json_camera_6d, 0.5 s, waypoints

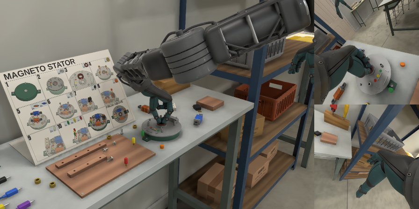R 537 -108 1125, -1 91 41, -28 -39 88, 96, tips 15 -12 123, 21 106 124, 4 106 125, -13 107 122. L 12 52 1054, 0 91 41, -96 12 -26, 1, tips 16 -41 123, 24 -56 125, 7 -57 125, -10 -41 66. Base. Camera 529, 1 -91 -41
{"right": {"position": [0.537, -0.108, 1.125], "rotation": [-0.961, 0.107, -0.255, -0.277, -0.393, 0.877], "gripper": 0.096, "thumb": [0.015, -0.012, 0.123], "index": [0.021, 0.106, 0.124], "middle": [0.004, 0.106, 0.125], "ring": [-0.013, 0.107, 0.122]}, "left": {"position": [0.012, 0.052, 1.054], "rotation": [0.283, 0.393, -0.875, -0.959, 0.116, -0.258], "gripper": 0.001, "thumb": [0.016, -0.041, 0.123], "index": [0.024, -0.056, 0.125], "middle": [0.007, -0.057, 0.125], "ring": [-0.010, -0.041, 0.066]}, "base": [0.000, 0.000, 0.000]}

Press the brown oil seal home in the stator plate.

{"right": {"position": [0.539, -0.108, 1.125], "rotation": [-0.961, 0.109, -0.254, -0.277, -0.392, 0.877], "gripper": 0.096, "thumb": [0.015, -0.012, 0.123], "index": [0.021, 0.106, 0.124], "middle": [0.004, 0.106, 0.125], "ring": [-0.013, 0.107, 0.122]}, "left": {"position": [0.014, 0.049, 1.051], "rotation": [0.284, 0.394, -0.874, -0.959, 0.112, -0.262], "gripper": 0.020, "thumb": [0.014, -0.026, 0.126], "index": [0.024, -0.061, 0.127], "middle": [0.006, -0.061, 0.127], "ring": [-0.010, -0.041, 0.066]}, "base": [0.000, 0.000, 0.000]}
